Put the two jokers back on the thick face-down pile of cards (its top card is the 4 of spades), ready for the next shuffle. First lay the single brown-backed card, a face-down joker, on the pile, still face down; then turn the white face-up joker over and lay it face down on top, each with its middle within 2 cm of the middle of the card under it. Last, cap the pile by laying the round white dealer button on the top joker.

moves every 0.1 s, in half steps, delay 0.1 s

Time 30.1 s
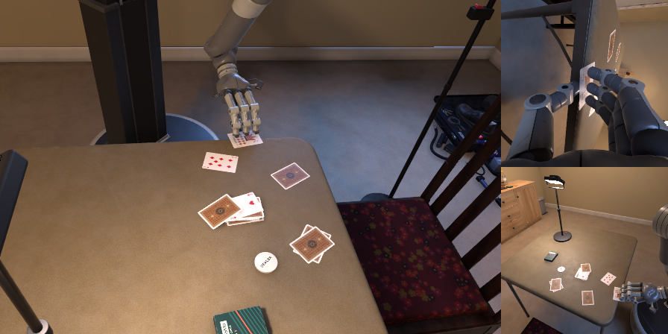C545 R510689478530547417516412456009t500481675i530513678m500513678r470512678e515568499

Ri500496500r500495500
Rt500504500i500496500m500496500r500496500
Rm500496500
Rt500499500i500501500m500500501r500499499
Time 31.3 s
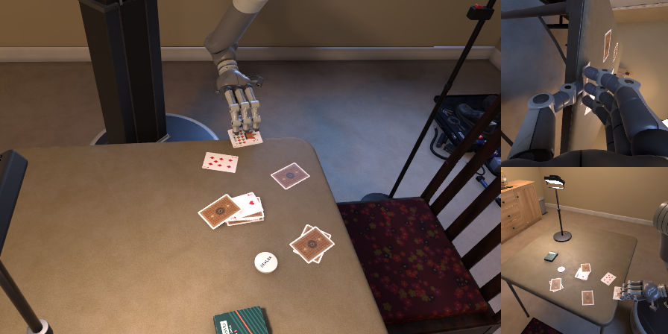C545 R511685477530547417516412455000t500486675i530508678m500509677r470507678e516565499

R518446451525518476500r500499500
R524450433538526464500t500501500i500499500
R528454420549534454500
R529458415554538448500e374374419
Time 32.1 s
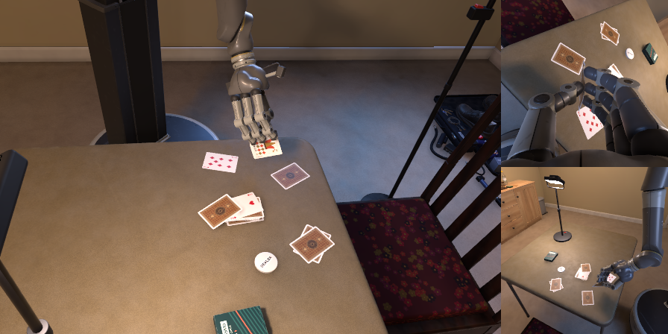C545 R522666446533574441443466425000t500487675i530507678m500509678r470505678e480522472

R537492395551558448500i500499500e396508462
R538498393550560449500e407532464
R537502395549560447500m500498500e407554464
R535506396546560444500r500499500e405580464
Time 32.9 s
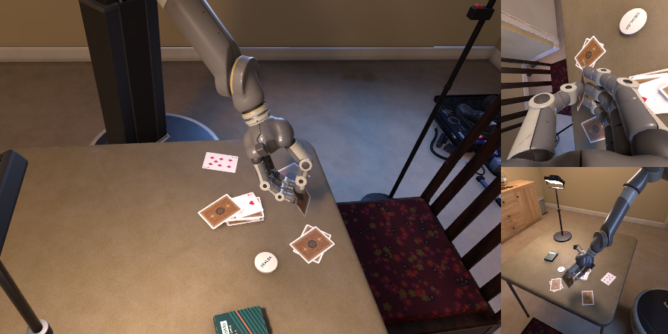C545 R539668402554574460422562508000t500487675i530506678m500508678r470504678e440543458

R517514437524536457500
R510510459513522474500
R505506482505512487500
R502504496501504494500
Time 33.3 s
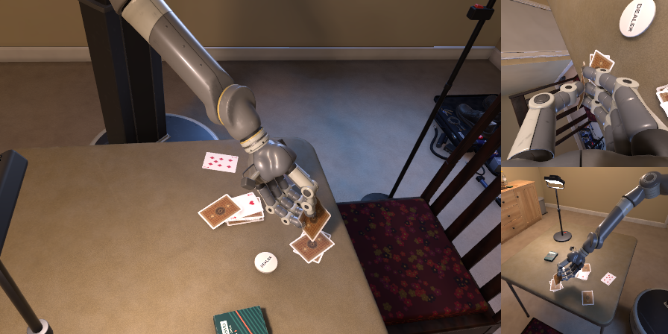C545 R543670389563565458445576535000t500487675i530505678m500508678r470504678e432563458

hold
R500500500
R500502500
R498510501
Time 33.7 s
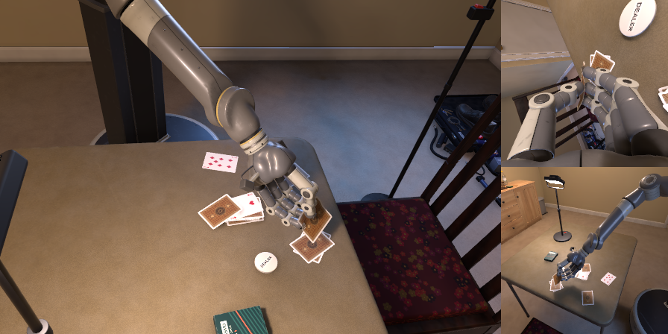C545 R543670389564564457447577535000t500487675i530505678m500508678r470504678e431566459

R497522499
R496534498
R497542499
R499538498
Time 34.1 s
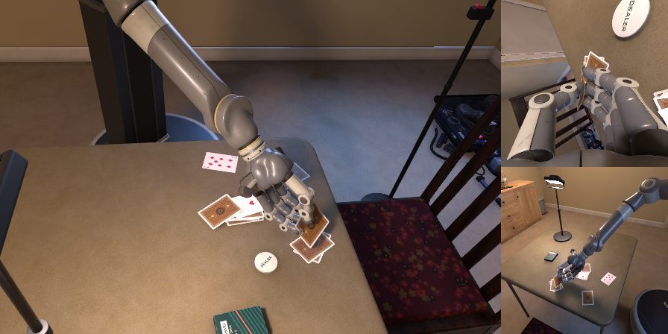C545 R542675389564564457447577536000t500487675i530505678m500508678r470504678e431570460

R499530498t500501500
R497522499t500501500m500499500
R500512500t500499500i500501500m500501500r500501500
Rt500497500i500503500m500503500r500503500
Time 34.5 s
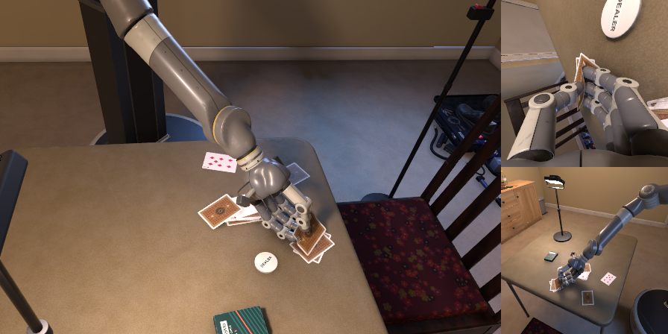C545 R542682389564564457447577535000t500487675i530505678m500508678r470504678e432577461

Rt500496500i500504500m500504500r500504500
R498498501t500494500i500508500m500507500r500508500
R497496499t500494500i500509500m500507500r500511500
Rt500497501i500508501
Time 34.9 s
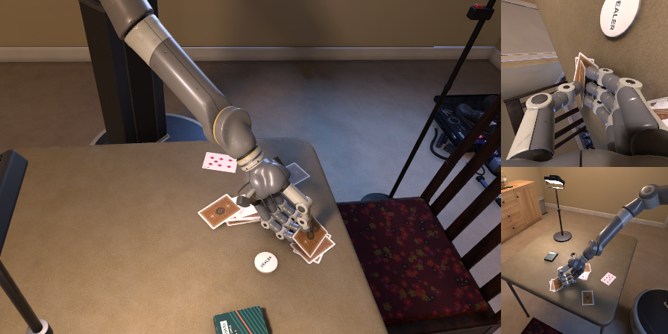C545 R542682389564564457447577535008t500483675i530511677m500514678r470510678e432577461

hold
R501500502
Ri500501500
hold
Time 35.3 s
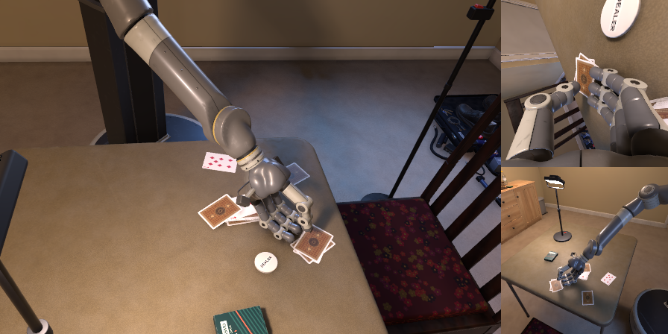C545 R542682389564564457447577535014t500480676i530517678m500517678r470517678e432577461

hold
R497500502
R493496505
R488488508502500503500
R482476510505500507500
R484458511508500512500
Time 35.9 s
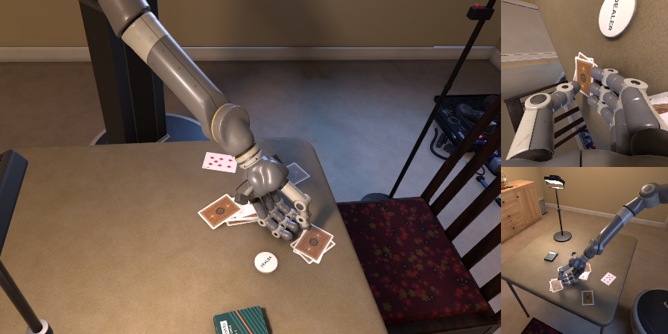C545 R540681390563565458446576536014t500480676i530517678m500517678r470517678e431575461

R484444511511500516500t500498500i500502500m500502500r500502501e541374482
R486438505508496522500t500490500i500510500m500510500r500510501
R486440497503490525500t500481499i500518500m500517500r500518500
R484442484495484528500t500475500i500523500m500523500r500523500
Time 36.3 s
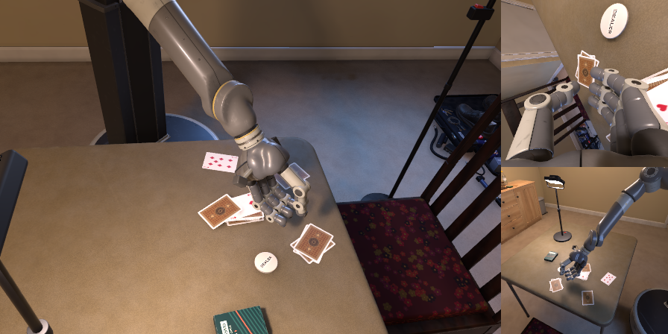C545 R537670392556574462438568539019t500478676i530520678m500520678r470520678e437552458

R482444471484476533500t500472500i500526500m500526500r500525500
R483456468479472534500t500471499i500526500m500528499r500526500
R488468472481478525500t500472499i500529499m500529499r500529499
R495482482487486516500t500471499i500524499m500523499r500528499
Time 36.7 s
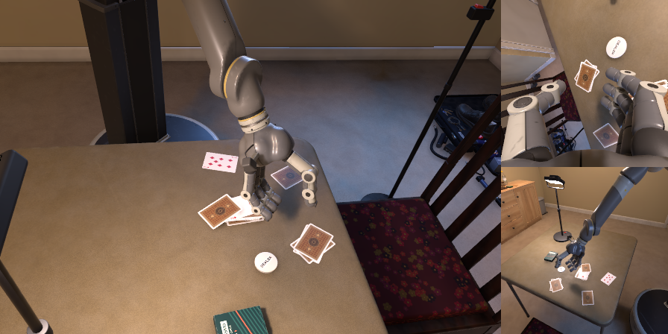C545 R532659387545581462419555521078t500449677i530549679m500550678r470549679e458529462

Rt500471500i500526500m500526500r500524500
R502498499499498503500t500478501i500520501m500520501r500523500
Rt500485500
Ri500508500m500507500
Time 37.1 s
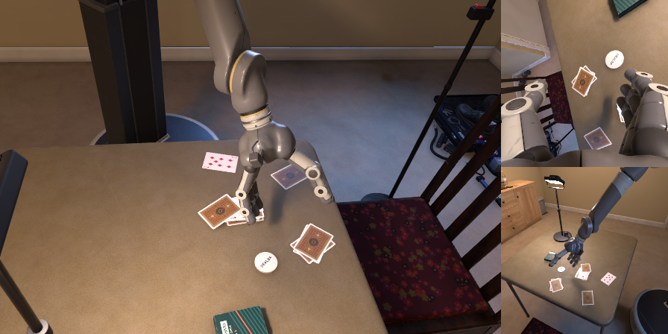C545 R532657385542582460414550513144t500415677i530583679m500583678r470583679e463526464

Rt500496499i500504499m500504499
hold
Ri500504498r500503498
Ri500514493r500513493
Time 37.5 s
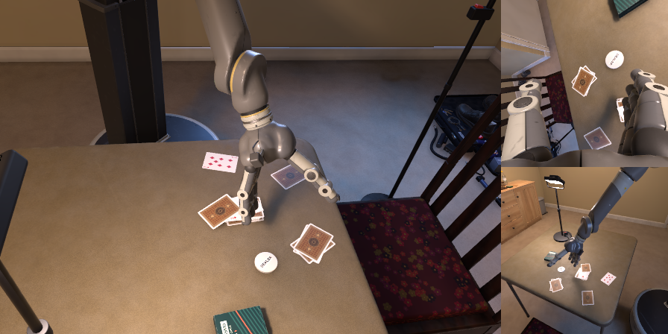C545 R532657385542582460414550513152t500408676i530590678m500590678r470591678e463526464

Ri500523488r500520490
Ri500527484r500523487
Ri500517489r500516489
Ri500512490r500513490
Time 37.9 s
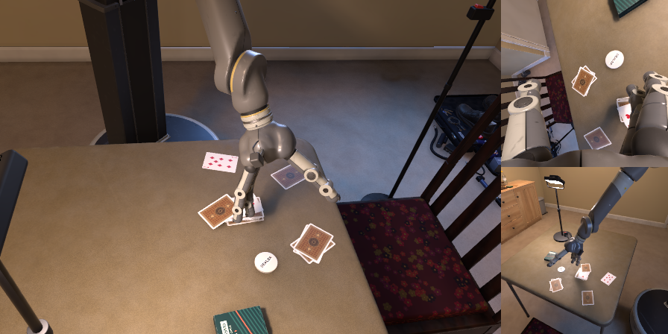C545 R532657385542582460414550513152t500407676i530612667m500590678r470610669e463526464

Rr500510492
Ri500505496
Rt500501500i500506495m500499500
R499500498498498501500i500504497
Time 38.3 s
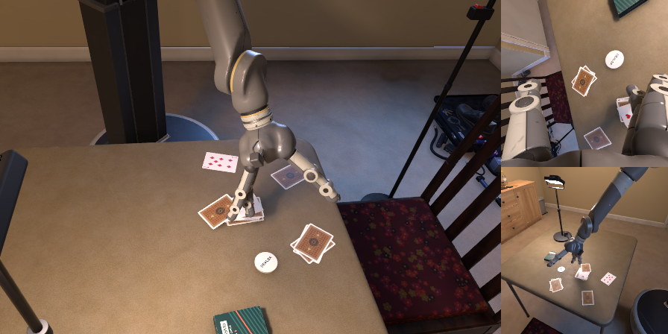C545 R532657385542582460414550513152t500407676i530619662m500590678r470624657e463526464

R498502497498496504500t500501500i500504497m500498500
R495504493498492508500t500505500m500495500
R496504488496490512500t500506500m500495500
R494504485495488513500t500510500m500495500
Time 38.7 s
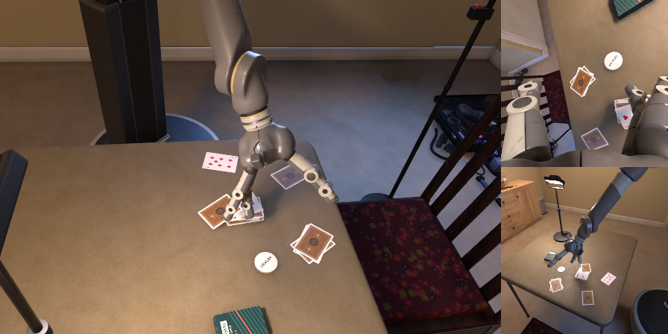C545 R531658384540583461412547509152t500410676i530624658m500587678r470625657e466526465

R493506486496486515500t500505499m500494500
R491506484496486515500t500509499m500490500
R495506486496486515500t500501501i500500499m500494502r500499500
R493506486494484516500t500497500i500501499m500499500r500500499
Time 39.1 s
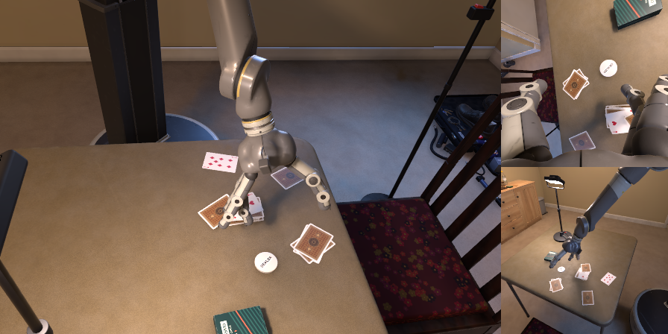C545 R529659381536585462407538498136t500419676i530624658m500578678r470625657e474528468

R493506486494484516500t500504500m500494500r500501499
R493510486496486515500t500510499m500491499
R494512485496486515500t500512499m500490499
R493518486497486514500t500509499m500489499
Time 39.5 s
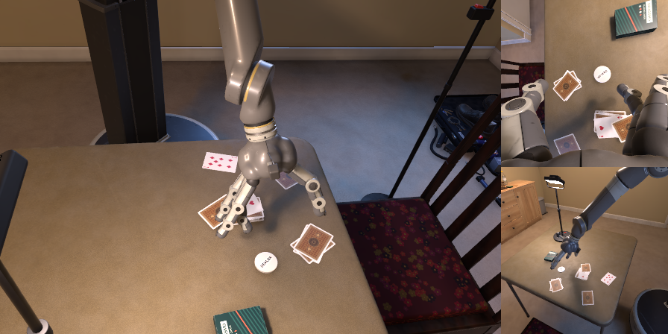C545 R528661378530588463405527486124t500423676i530622659m500571679r470625656e480532470

R493522486497486514500t500507500m500488500
R494524487497486514500t500506500m500487500
R495524486498486511500t500507500m500493500
R493526486498486511500t500508500m500495500
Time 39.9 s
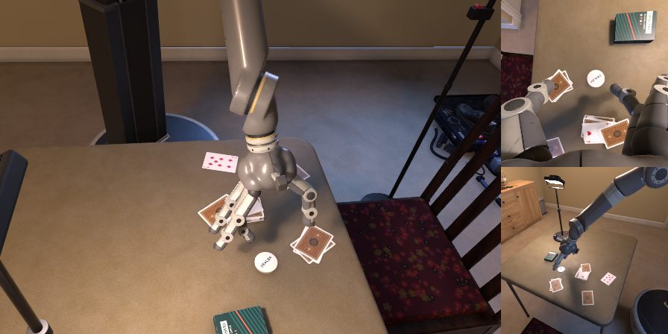C545 R526666374525590464405516475101t500433676i530623659m500557678r470625657e484539470

R493526486497486514500t500509500m500493500
R495526486497486514500t500510500m500488493
R496526488498486511500t500510500m500488490
R494526487498486511500t500509500m500488484
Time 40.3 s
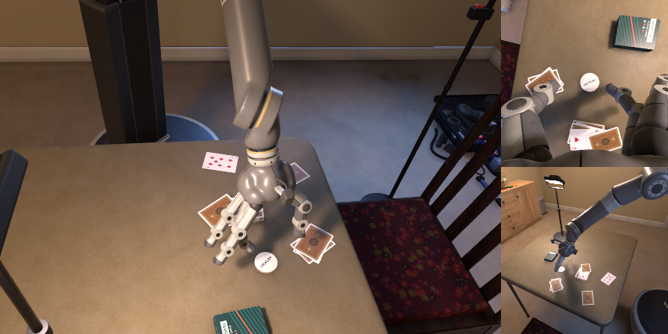C545 R525672371520592465407506464082t500442676i530623659m500547676r470625657e486549470

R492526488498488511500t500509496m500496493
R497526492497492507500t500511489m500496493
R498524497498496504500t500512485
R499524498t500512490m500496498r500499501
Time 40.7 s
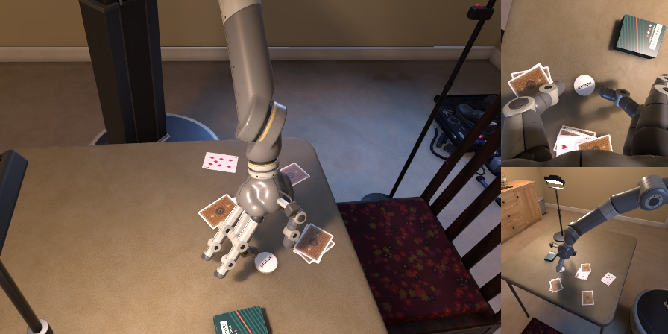C545 R524677369516593466410499455059t500454672i530623659m500536663r470625657e485559471

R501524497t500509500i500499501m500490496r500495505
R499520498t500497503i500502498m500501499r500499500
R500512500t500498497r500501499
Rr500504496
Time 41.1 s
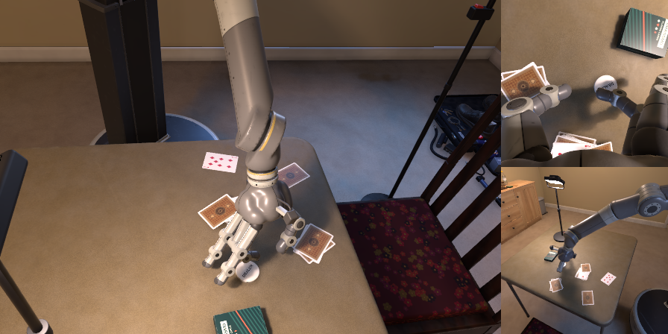C545 R523682369515593466411498455041t500465664i530622659m500529659r470623659e484565471

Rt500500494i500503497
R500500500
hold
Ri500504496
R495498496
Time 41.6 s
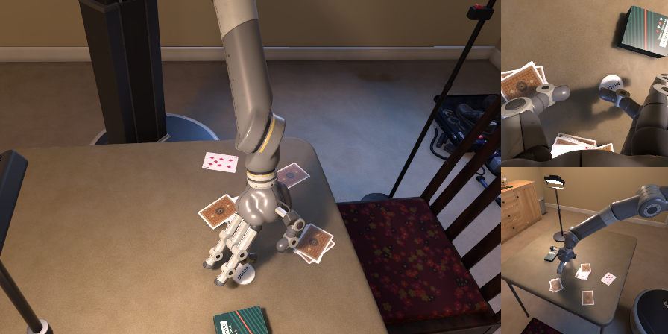C545 R523683369516593466411498455048t500463658i530622660m500534660r470622660e484566471

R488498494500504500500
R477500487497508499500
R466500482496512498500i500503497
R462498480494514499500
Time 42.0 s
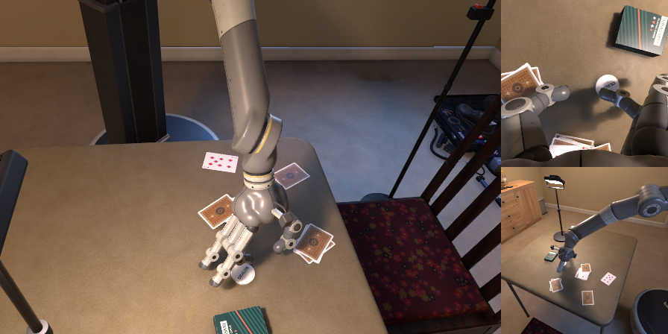C545 R522683368515592465410498457048t500463658i530622659m500534660r470622660e483566470

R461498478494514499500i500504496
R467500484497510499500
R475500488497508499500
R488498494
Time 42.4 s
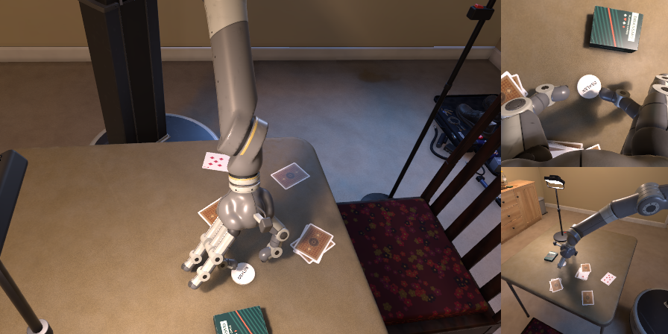C545 R512683363512591460406498467048t500463658i530621660m500534660r470622660e481565469

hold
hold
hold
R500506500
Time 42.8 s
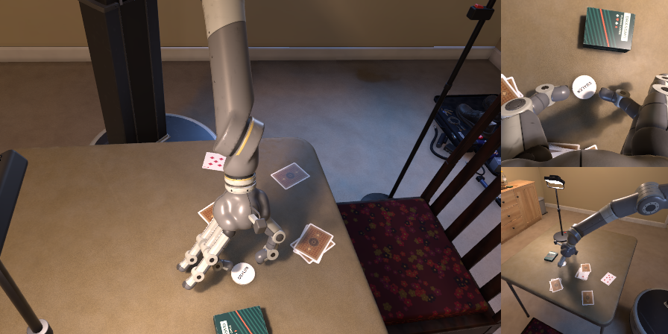C545 R511683362511591459405498469048t500463658i530621660m500534660r470622660e481565469

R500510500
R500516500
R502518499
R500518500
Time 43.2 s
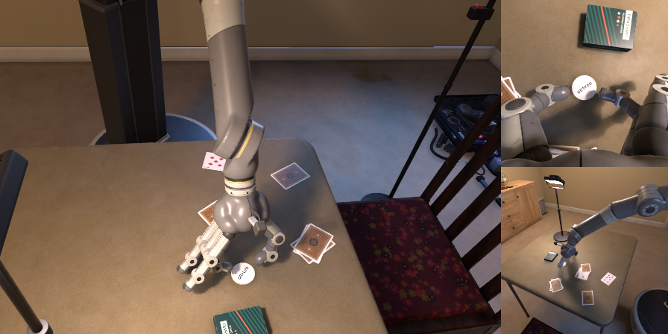C545 R511685362511591459405498469048t500463658i530621660m500534660r470622660e480568469

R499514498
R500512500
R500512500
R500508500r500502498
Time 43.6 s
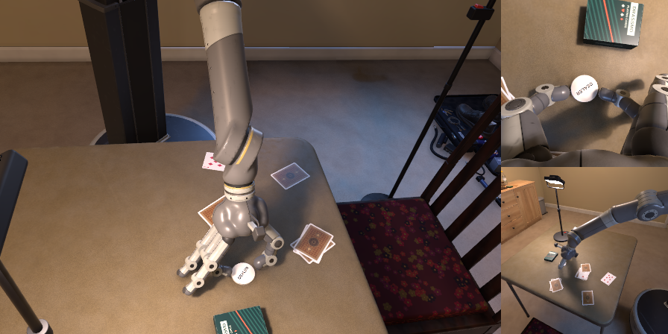C545 R511688362511591459405498469048t500463658i530621660m500534660r470622660e479573470

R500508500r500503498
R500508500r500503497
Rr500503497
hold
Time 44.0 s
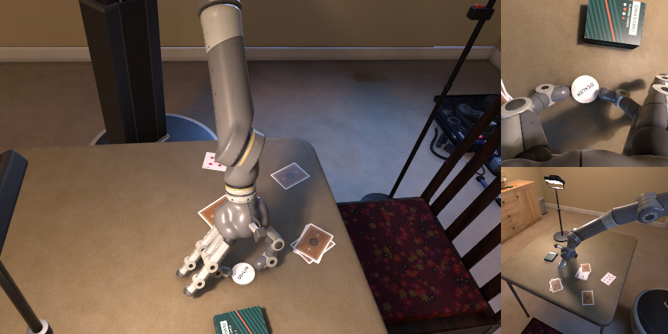C545 R511689362510591459405497469048t500463658i530621660m500534660r470625657e479575470

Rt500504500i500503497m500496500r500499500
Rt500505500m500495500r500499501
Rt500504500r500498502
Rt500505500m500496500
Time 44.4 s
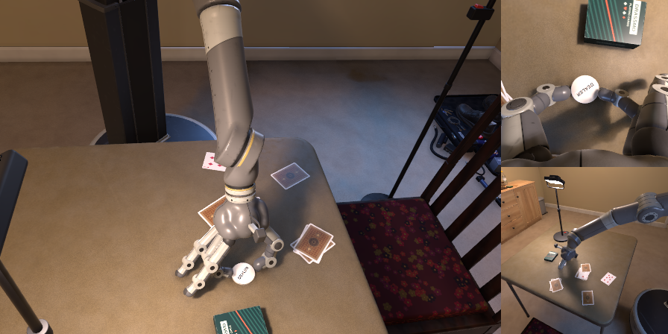C545 R511689362511591459405497469043t500465658i530621660m500532660r470626655e479575470

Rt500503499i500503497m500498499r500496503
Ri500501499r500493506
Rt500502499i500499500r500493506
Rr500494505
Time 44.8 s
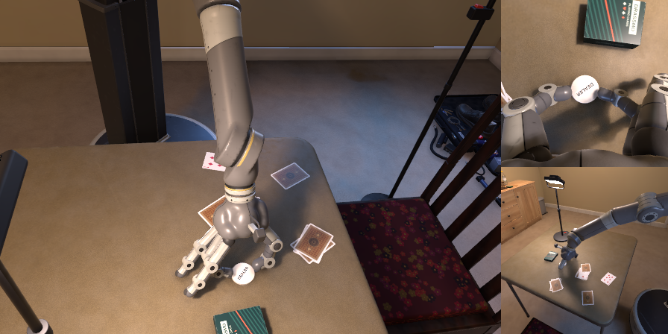C545 R511689362511591459405497469042t500467658i530619662m500532660r470625656e479575470

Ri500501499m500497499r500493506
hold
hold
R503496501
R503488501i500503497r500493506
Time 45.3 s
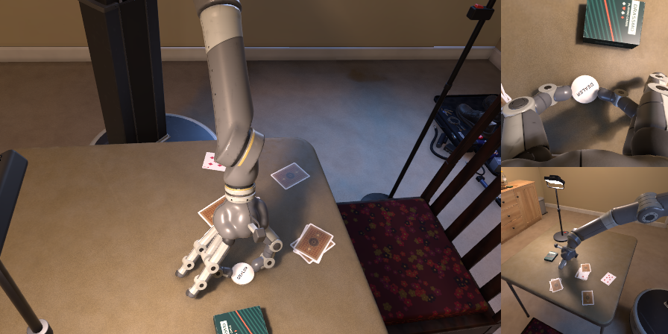C545 R511689362510591459405496469042t500467658i530615665m500532660r470624657e479575470

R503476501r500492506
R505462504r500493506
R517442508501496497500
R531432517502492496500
